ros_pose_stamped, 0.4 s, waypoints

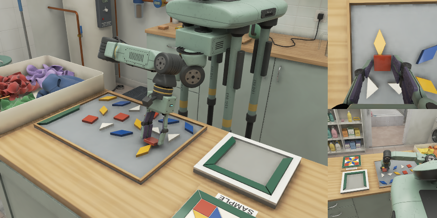R 621 193 37, 29 4 -96, 14 -99 0, 52. Base. Camera 1187 822 576, -62 -64 -46, -72 69 1
pose: {position: {x: 0.6213, y: 0.1932, z: 0.0366}, orientation: {x: -0.987, y: -0.069, z: -0.147, w: 0.009}}
gripper: {position: 0.0519}
base: {forward: 0.0000, left: 0.0000, turn_left: 0.000}

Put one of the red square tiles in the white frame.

pose: {position: {x: 0.6210, y: 0.1930, z: 0.0368}, orientation: {x: -0.987, y: -0.070, z: -0.147, w: 0.009}}
gripper: {position: 0.0399}
